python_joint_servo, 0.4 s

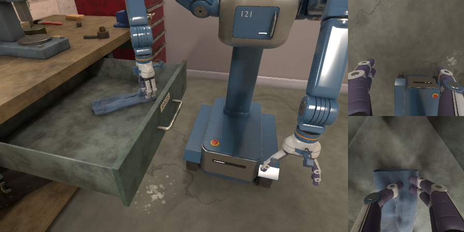R joints 149 49 120 108 45 163, 421 -377 649, -3 -3 -100, 63 78 -4, 10, tips 0 -14 146, 12 13 147, -12 13 146. L joints 113 -7 83 6 -26 92, 589 176 539, 5 -1 -100, 1 -100 1, 126, tips 0 75 145, 12 -74 147, -12 -74 147. Torso joints 484. Camera 1103 -30 1085, -76 -26 -59, -30 95 -3
right.servo_j([2.606, 0.857, 2.087, 1.893, 0.787, 2.837])
right.gripper.move(0.010)
right.move_thumb(0.000, -0.014, 0.146)
right.move_index(0.012, 0.013, 0.147)
right.move_middle(-0.012, 0.013, 0.146)
left.servo_j([1.970, -0.121, 1.440, 0.102, -0.460, 1.602])
left.gripper.move(0.126)
left.move_thumb(0.000, 0.075, 0.145)
left.move_index(0.012, -0.074, 0.147)
left.move_middle(-0.012, -0.074, 0.147)
torso.move(0.484)

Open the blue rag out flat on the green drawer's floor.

right.servo_j([2.598, 0.865, 2.086, 1.879, 0.783, 2.841])
right.gripper.move(0.029)
right.move_thumb(0.000, -0.027, 0.146)
right.move_index(0.012, 0.027, 0.147)
right.move_middle(-0.012, 0.026, 0.147)
left.servo_j([1.969, -0.122, 1.438, 0.101, -0.462, 1.604])
